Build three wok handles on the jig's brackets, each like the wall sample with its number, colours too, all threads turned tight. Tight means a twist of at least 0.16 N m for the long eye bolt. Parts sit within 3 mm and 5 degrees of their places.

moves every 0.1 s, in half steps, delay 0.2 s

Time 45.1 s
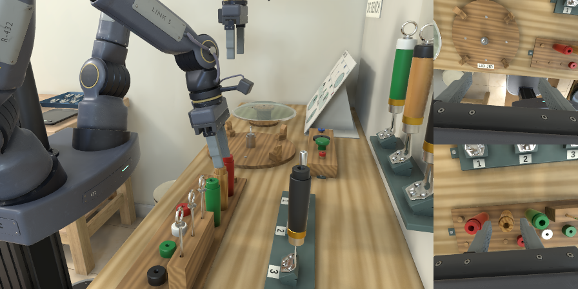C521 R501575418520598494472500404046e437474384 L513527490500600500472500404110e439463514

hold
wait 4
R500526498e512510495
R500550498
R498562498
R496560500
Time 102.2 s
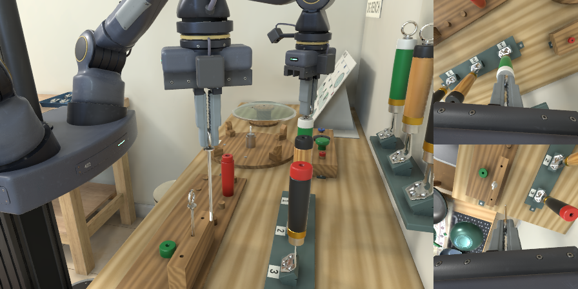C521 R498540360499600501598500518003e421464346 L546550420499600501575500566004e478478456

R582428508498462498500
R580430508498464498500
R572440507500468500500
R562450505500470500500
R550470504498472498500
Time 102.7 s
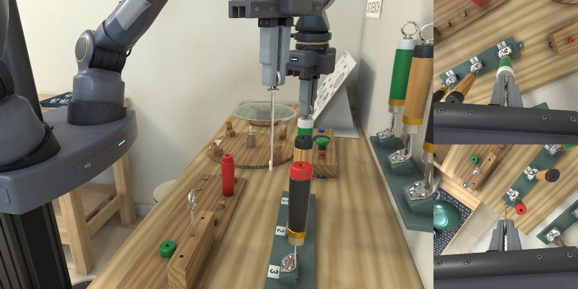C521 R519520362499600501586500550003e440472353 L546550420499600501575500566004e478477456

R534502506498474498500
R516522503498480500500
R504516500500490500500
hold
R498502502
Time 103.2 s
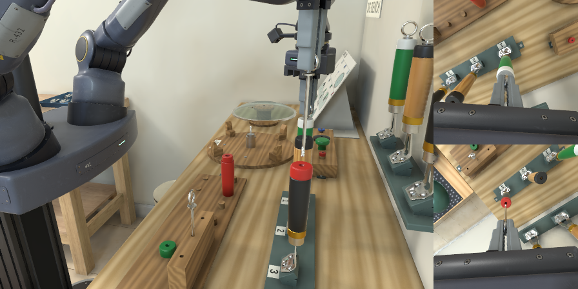C521 R529518363499600500573501568003e454480364 L546550420499600501575500566004e478477456

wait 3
R496502504
hold
R496502502
hold
hold
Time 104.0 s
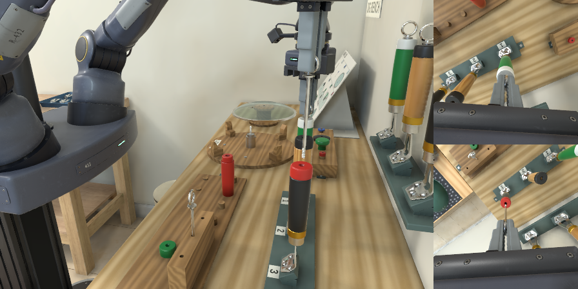C521 R529518363499600501573501569003e454480363 L546550420499600501575500566004e478477456

R496514502
R496526504502498500500
R496534504502494500500
R496540502500490500500
R496558502500478500500
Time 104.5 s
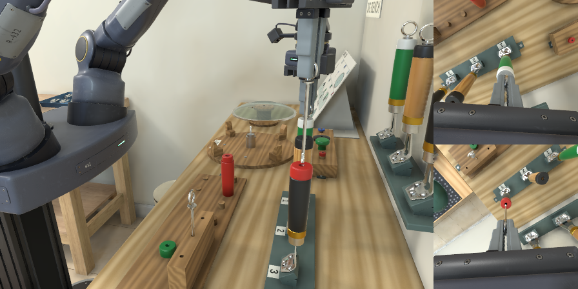C521 R529521363499600501573500569003e453480362 L546550420499600501575500566004e478477456

R498572502500470500500e497524472
R498576502500466498500
R498570502500466498500
R498562502500466500500
R498554502500470500500
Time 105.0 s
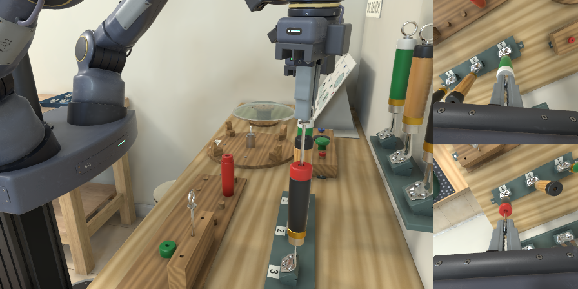C521 R529536363499600501557500582003e452484355 L546550420499600501575500566004e478477456

R498544502500478500500
R498534502500484500500
R498518504
hold
hold
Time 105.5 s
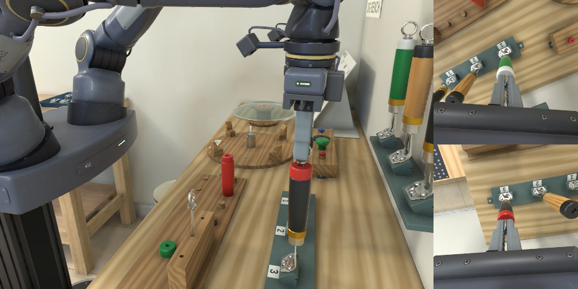C521 R529550363499600501535500594003e452488351 L546550420499600501575500566004e478477456

R498504502500546500500 L500506502500548500500
R498506504500590500500 L500506502500594500500
R498506504500608500500 L500506502500612498500
R498506504500612500500 L500506502500614500500
R498506504500612500500e500492506 L500506502500612500500
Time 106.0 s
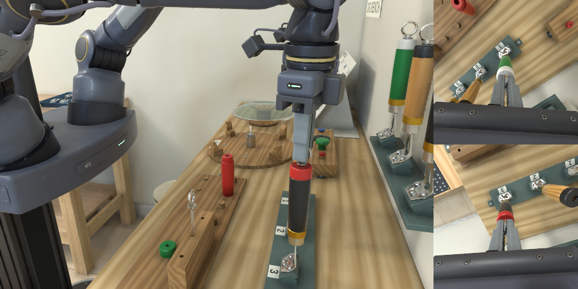C521 R529550363499600501553500585003e452487352 L546550420499600501588500548004e478477457

R498506504500614500500 L500506502498616500500
R498506504500614500500 L498506502500618500500
R498506504500612500500 L498506502500616500500e515504525
R498506502500612500500 L498506502500616500500
R498506502500610500500 L498506502500612500500
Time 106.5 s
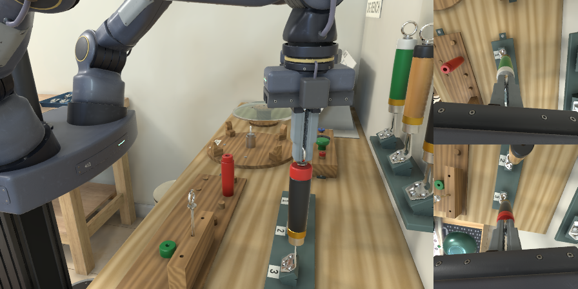C521 R529550363501600502599500489003e451484354 L546550420501600501580500440004e480477461

R498506502500612500500 L498506504500614502500
R498506502500614500500 L498506504500616500500
R498506502500612500500e503494512 L498506504500614500500
R498506502500612500500 L498506504500614500500
R498506502500610500500 L498506504500614500500
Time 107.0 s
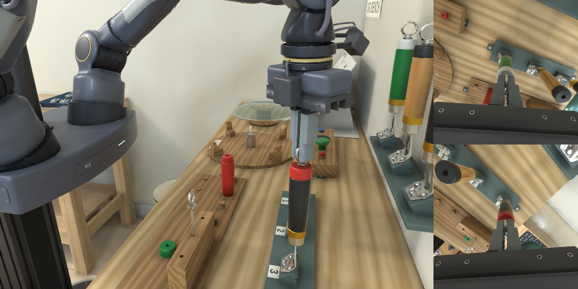C521 R529550363502600501552500414003e451480358 L546550420501600500498500400004e483477467

R498506502500612500500 L498506504502614500500
R498506502500612500500 L498506504502614500500
R498506502500614500500 L498506504500616500500
R498506502500612500500 L498506504500614500500
R498506502500612500500 L498506504502616500500
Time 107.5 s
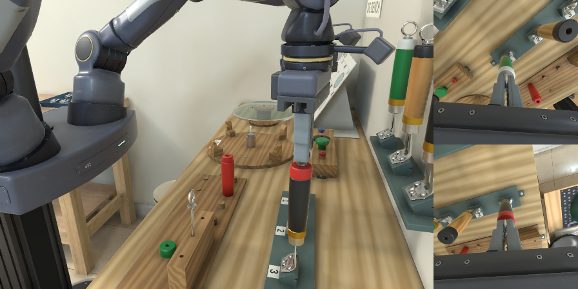C521 R529550362501600499445500416003e451477362 L546550420501600499408500460004e486479471

R496506502500612500500e505498514 L500506504500616500500
R496506502500612500500 L500506504500614500500
R496506502500614500500 L500506504500614500500
R496506502500616500500 L500506504500616500500
R496506502500612500500 L500506504500614500500
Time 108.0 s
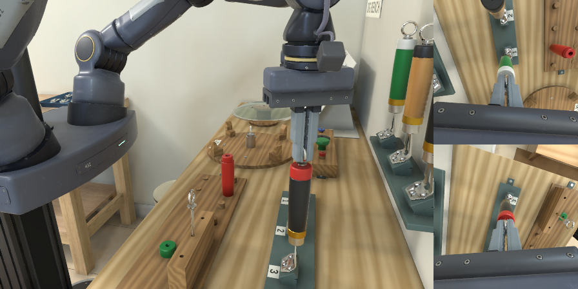C521 R529550362500600498400500501003e452476367 L546550420499600499419500558004e489482474

R496506502500610500500 L500506504500614500500
R496506502500612500500 L500506504500614498500
R496506502500606500533 L500506504500608500533
R496506502500568500500 L500506504500570500500
R496506502500528500500
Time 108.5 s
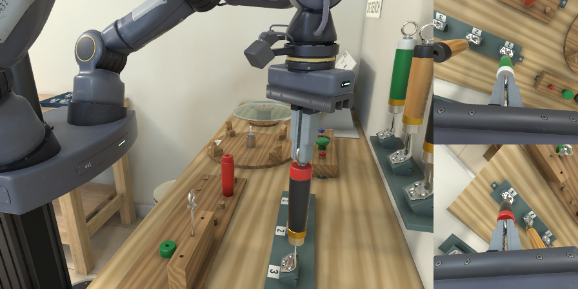C521 R529550362498600499450500587003e454474372 L546550420499600500510500599004e491485475

L500506502500506500500
R498504502
hold
L496500502
hold
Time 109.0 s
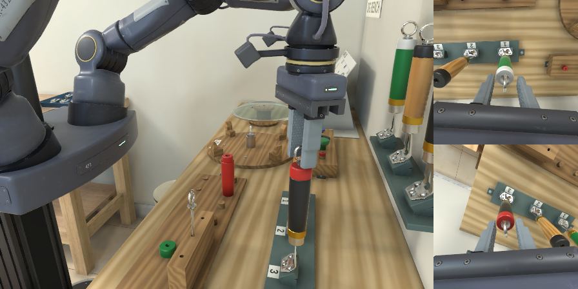C521 R529551363498600500478500597036e454474374 L546551420499600501540500592037e491486476

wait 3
R498500500
hold
hold
R496502500
hold
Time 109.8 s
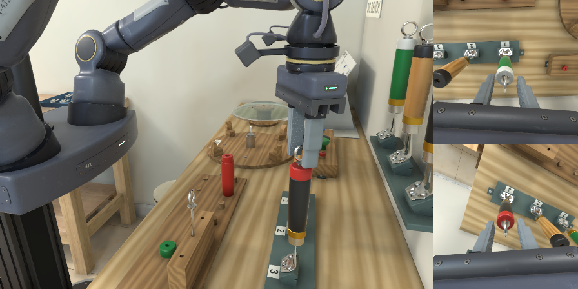C521 R529550363498600500478500597036e454474374 L546551420499600501540500592037e491486476

hold
R498500500500454500500e501504486 L498500502500454498500
R498500500500408500500 L498500500500408498500
R498500500500388498500 L496500500500388500500
R498502502500386500500 L496502500500386500500
R498500502500388500500 L498500502500388500500e496498492
R498500502500386500500 L498500502500388500500
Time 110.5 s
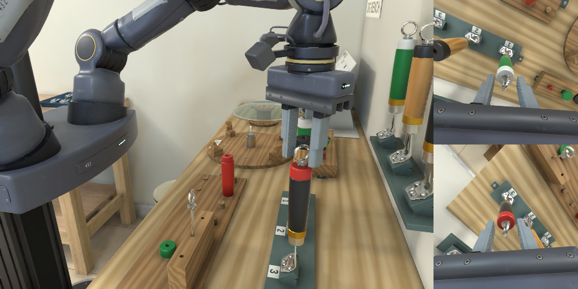C521 R529550362499600499439500579036e453474371 L546551420499600500498500600037e490484475

R498500500500388500500 L498502502500388500500
R498500502500388500500 L496500500500388500500
R498502502502388500500e497512476 L496500500500388500500
R498502502502388500500 L498500502500388500500
R498502500500388500500 L498502502500388500500
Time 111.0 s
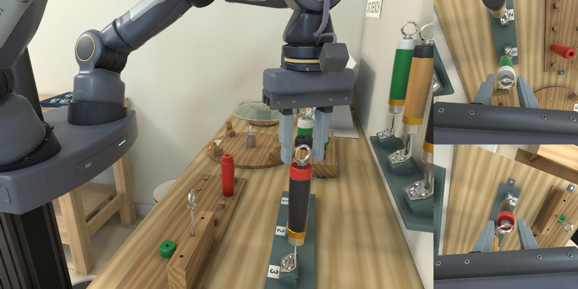C521 R529550362500600498401500487036e452475366 L546551420499600499413500549037e488482473

R498500502500386500500 L498500502500386500500
R498500502500386500500 L498500502502386500500
R498500500500386500500 L498500500502386500500
R498500502500386500500e501518482 L498502500500386500500
R498502502500388500500 L498500502500388500500
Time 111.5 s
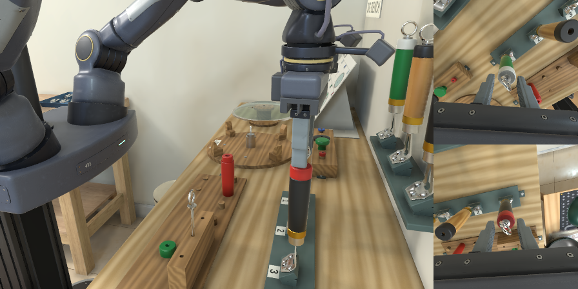C521 R529550362501600500470500405036e451478361 L546550420500600500419500441037e486479469

R498502502500386500500 L496500504500388500500
R496502502500386500500 L496502502500386500500
R496500502500388500500 L498502502500388500500
R498500502498388500500 L498500502500388500500
R498500502498388500500 L498500502500388500500
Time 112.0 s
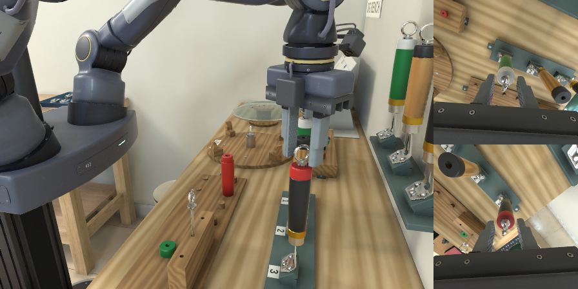C521 R529550362500600501568501427036e451482356 L546550420500600500510500401037e483478465

R498500502500386500500e505518488 L498500502500388500500
R498502502500386500500 L496502500500386500500
R496502500500388500500 L496502502500388500500
R498500502500388500500 L496502502500390500500
R498500502500386500463 L498500502500386500463
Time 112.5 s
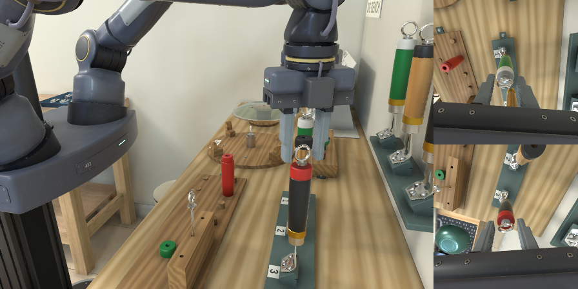C521 R529550362499600500598501522036e451485353 L546550420500600500591500459037e480477461

R498502502500388500500 L498500502500388500500
R498500502500396500500e502516492 L498500502500398500500
R498500502500434498500 L498502502500436498500
L498502502500474498500
L498500502500496500500
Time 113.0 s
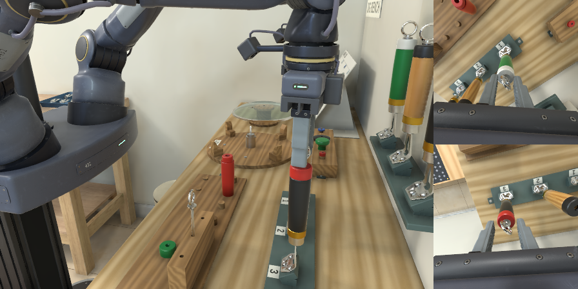C521 R529550362499600500541501591036e452488351 L546550420499600500588501548026e478477457

hold
hold
hold
R496500500500546500500 L498500502500546500500e509504512
R496500500500592500500 L498500502500592500500
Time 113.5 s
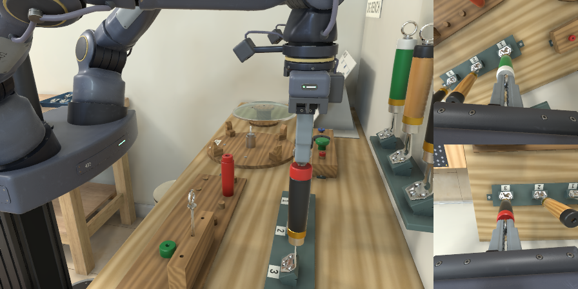C521 R529550363500600500522500598003e451489350 L546550420500600500576500564004e478477456

R496500500500612502500 L498500502500612500500
R496500500500612502500 L498500502500612500500
R496500500500612502500 L498500502500610500500
R496500500500614502500 L498500502500610500500
R496500500500614502500e503494512 L498500502500612500500
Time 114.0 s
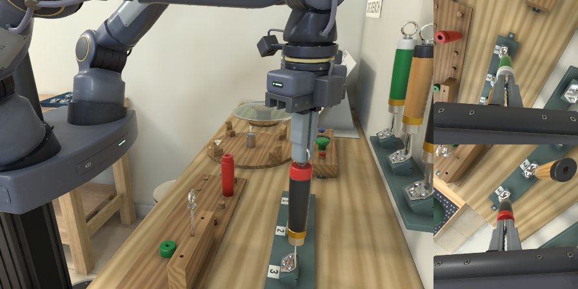C521 R529550363500600500587500549003e451486352 L546550420500600500599500485004e480477460

R496500500500616500500 L498500502500614500500
R496500500500614500500 L500500502500612500500
R496500500500614500500 L500500502500612500500
R498500500500612500500 L500500502500612500500
R498500500500614500500 L500500502500614500500
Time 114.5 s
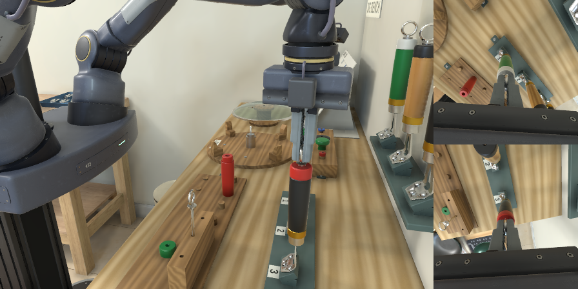C521 R529550363500600500586500449003e451483355 L546550420500600500538500407004e482477464

R498500500500616500500e503494512 L500502500500614500500
R498500500500616500500 L500502500500612500500
R498500500500614500500 L500502500500614500500
R498502500500614500500 L500502500500614500500
R498502500500612500500 L498502500500612500500
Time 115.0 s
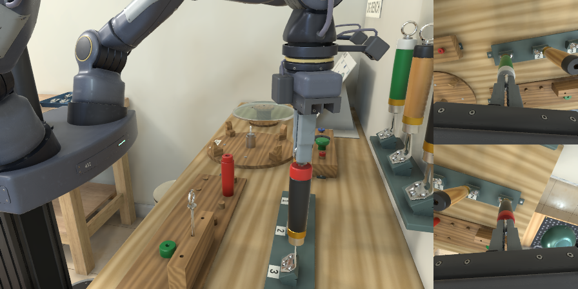C521 R529550363500600500510500401003e451480359 L546550420500600500449500414004e485479468

R498502500500612500500 L498502500500612500500
R498502500500614500500 L498502500500614500500
R498502500500614500500 L498502500500614500500
R498502500500614500500e503494514 L498502500500614500500
R498502500500612500500 L498502500500612500500
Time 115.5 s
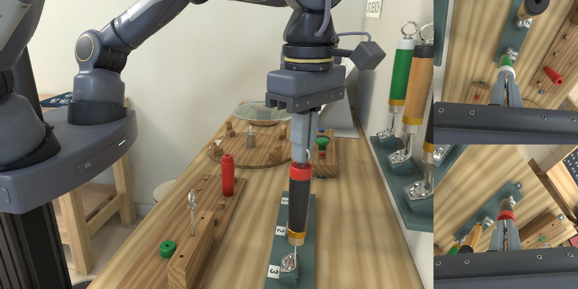C521 R529550363500600500420500441003e452477364 L546550420500600500400500501004e487480471

R496502500500612500500 L498502500500612500500
R496502500500614500500 L498502500500614500500
R496502500500614500500 L498502500500614500500
R496502500500614500500 L496502500500614500500e512518509
R496502500500612500500 L496502500500612500500
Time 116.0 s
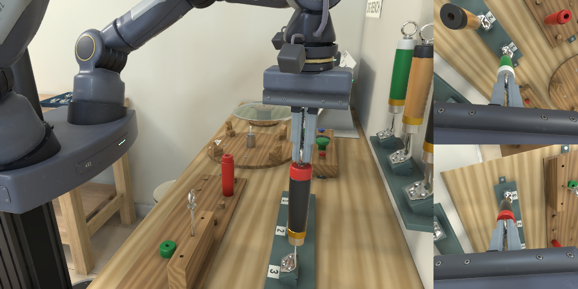C521 R529550363500600500413500549003e452474368 L546550420500600500460500592004e489483474

R496502500498606500533 L496502500500606500533
R496502500498568500500 L496502500500568500500
R496502500500526500500 L496502500500526500500
hold
hold
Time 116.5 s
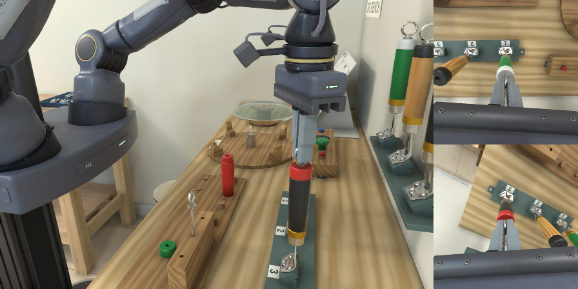C521 R529550363500600500476500597003e453473373 L546550420500600500539500592007e491485476

L498500502500500500500
hold
hold
hold
R498500502500454500500e501506486 L498502502500454500500
R498500502500408500500 L498502502500408500500
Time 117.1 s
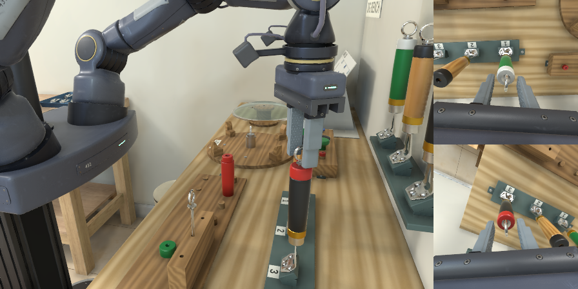C521 R529550362500600500476500597036e453473373 L546550420500600500540500592037e491486476

R498500500500390500500 L498500502500388500500
R498502500500390500500 L498500502500388500500
R498502500500386500500 L498500502500388498500
R498502500500386500500 L498500500500388498500
R498500502500386500500 L496500502500386500500
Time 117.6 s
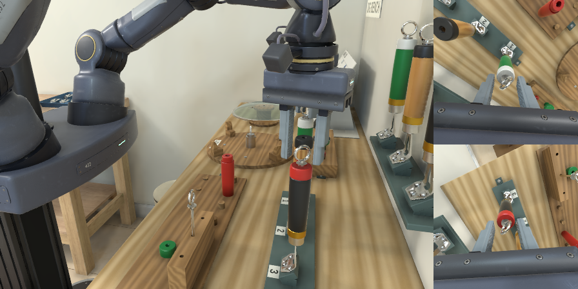C521 R529550363500600500417500556036e453474369 L546550420499600500467500594037e490484475

R498500502500388500500e499512478 L498500502500388500500
R498502502500388500500 L498502502500388500500
R498502500500388500500 L498502502500388500500
R498502502500388500500 L498500502500388500500
R498500502500388500500 L498500502500388500500
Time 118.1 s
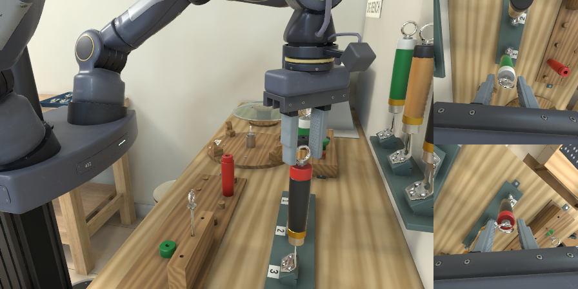C521 R529550362500600500415500447036e452476364 L546550420500600500400500509037e488481472

R498502502500388500500 L496500502500390500500
R498502502500388500500 L498502502500388500500e494500490
R498502502500386500500 L498500502500386500500
R498500502500388500500e503518484 L498502502500388500500
R498500502500388500500 L498500502500390500500
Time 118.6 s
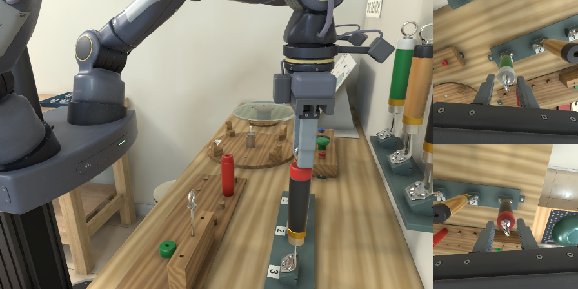C521 R529550363500600500492500400036e451479360 L546550420500600500433500426037e485479469

R498500500500388500500 L498502502500390500500
R498500502500388500500 L496500502500388500500
R498502502500390500500 L496500502500388500500
R498502502500390500500 L498500502500390500500
R498502502500386500500 L498502502500388500500
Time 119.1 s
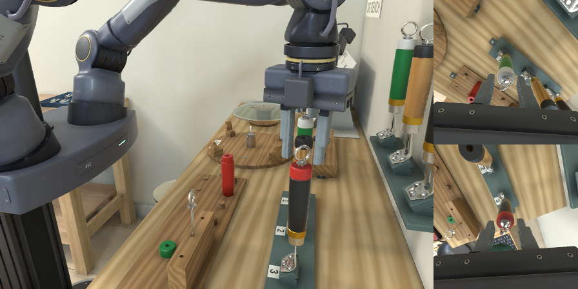C521 R529550363500600501587501452036e452483356 L546550420500600500539500408037e483478465

R498500502500386500500e502516490 L498502502500388500500
R498500500500386500500 L496502502500386500500
R498502500500390498500 L498502502500388498500
R498502502500386500463 L498500502500386498463
R498500502500386500500 L498500502500388500500
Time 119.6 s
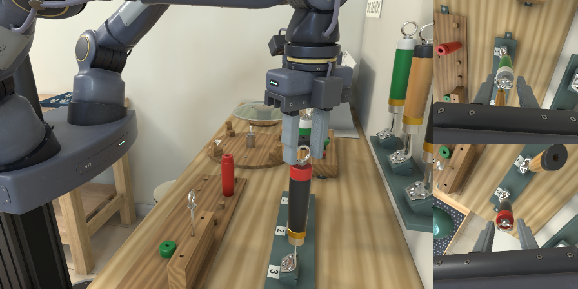C521 R530550362499600500586501551036e452486353 L546550420500600500599500487037e480477461

R498500502500396500500e502516492 L498502502500398500500
R498502502500434500500 L498502502500434500500
R498502502500476500500 L498500502500476500500
hold
L498500504500500500500
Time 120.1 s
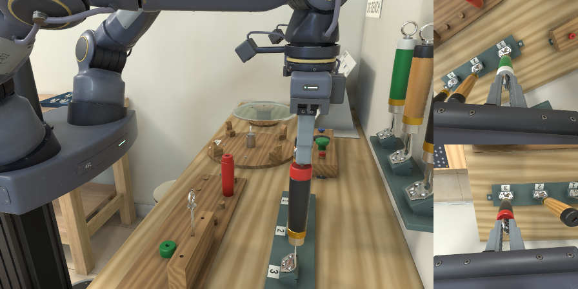C521 R529550362499600500522500598004e452489351 L546550420500600500577500563005e478477457

hold
hold
R498500502500546500500 L498500504500546500500
R498500502500592500500 L498500504500592500500
R498500502498612500500 L498500504500612500500
R498500502498614500500 L500500504500614500500
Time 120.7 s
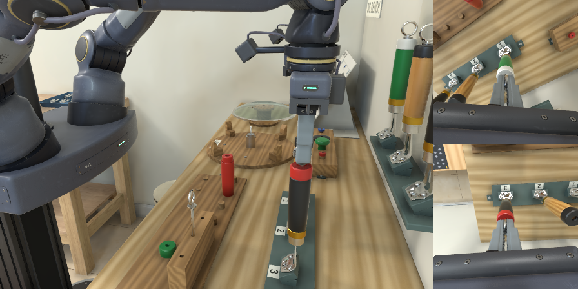C521 R529550362499600500533500594003e452489351 L546550420500600500584500554004e478477457

R498500504498614500500 L500500504500614500500
R498500504498612500500e504494510 L500500504500612500500
R500502504498614500500 L500500504500612500500
R500502504498612500500 L500500504500610500500
R500502504498612500500 L500500504500612500500
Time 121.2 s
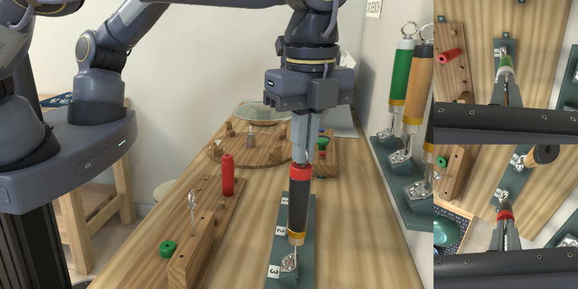C521 R529550362499600501598500519003e452485354 L546550420500600500589500454004e481477461

R502502504498612500500 L500500504500612500500
R502502504498612500500 L500502502500612500500
R502502504500614500500 L500502502500614500500
R502502504500614500500 L500502502500614500500
R504502502500612500500e505494514 L500502502500612500500
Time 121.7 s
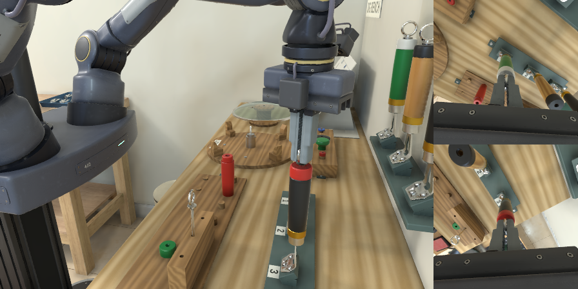C521 R529550362500600501567500425003e451482357 L546550420500600500507500400004e483478465

R504502502500614500500 L500502502500614500500
R504502502500614500500 L500502502500614500500
R504502502500614500500 L500502502500614500500
R504502500500614500500 L500502502500614500500e513512517
R504502500500612500500 L500502502500612500500
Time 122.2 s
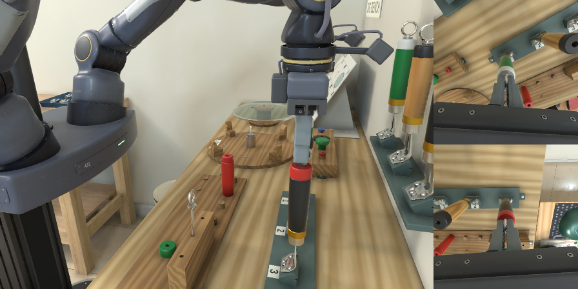C521 R529550363501600500479501402003e451479360 L546550420500600500424500435004e486479469

R504502500500614500500e505498514 L500502502500614500500
R502502498500614500500 L500502502500612500500
R502502498500612498500 L500502502500610500500
R502502498500614498500 L500502502500614500500
R500502498500614498500 L498502502500614500500
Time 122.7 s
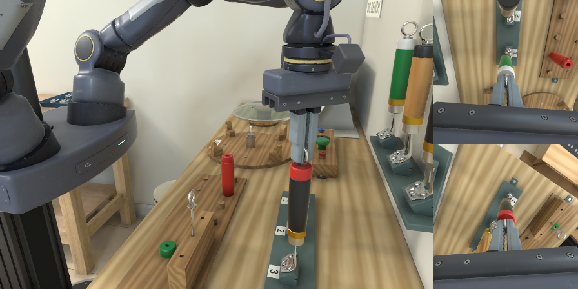C521 R529550363500600500402500478003e452476365 L546550420500600500409500542004e489482473

R500502498500614498500 L498502502500614500500
R500502498500616500500 L498502502500614500500
R500502498500612500500 L498502502500610500500
R498502500498604500533e503498512 L498502502500602500533
R498502500498566500500 L498502504500566500500
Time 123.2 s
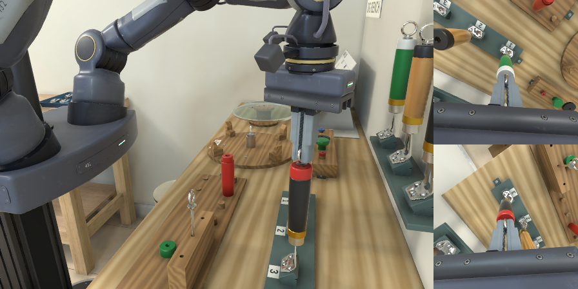C521 R529550363500600500426500567003e453474371 L546550420500600500481500598004e491484475

R498502500500526500500 L498502504500528500500
hold
hold
hold
hold
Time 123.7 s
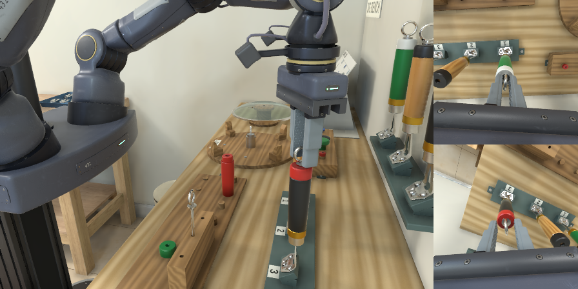C521 R530551362500600500478500597035e454474372 L546550420500600500541500591018e491485477

hold
hold
L498500500
R498500502500494500500 L498500500500492500500
R498500502500454500500 L498502500500454500500
R496502500500412500500 L498502502500412500500
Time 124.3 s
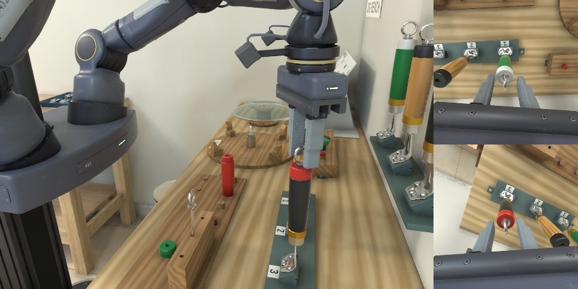C521 R530551363499600500477500597036e454474372 L546550420500600500540500592037e491485476

R496502500500390498500 L498500502500392498500
R498500502500386498500 L496500502500388498500
R498500502500386500500 L496502500500386500500e494498492
R498500502500386500500 L498502500500386500500
R498502502500388500500 L498502502500388500500
